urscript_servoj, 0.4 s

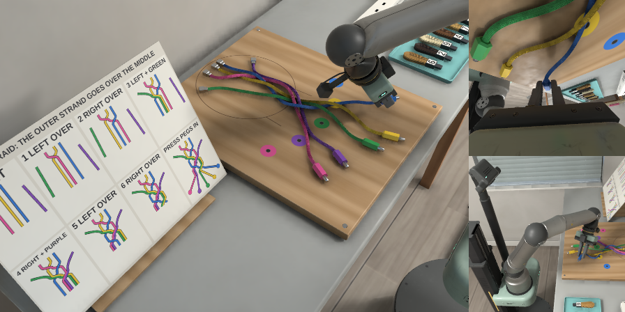R joints -146 -29 -108 104 -40 106 -8, 412 45 48, -28 -54 -80, 84 -54 8, 17. Torso joints 315. Camera 184 870 751, 41 -52 -75, -79 -61 0
servoj([-2.5540, -0.5117, -1.8820, 1.8070, -0.6901, 1.8426, -0.1333])
rq_move(216)
set_torso([0.315])

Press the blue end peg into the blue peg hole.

servoj([-2.3658, -0.4088, -1.8484, 1.6795, -0.6697, 1.7152, -0.1476])
rq_move(255)
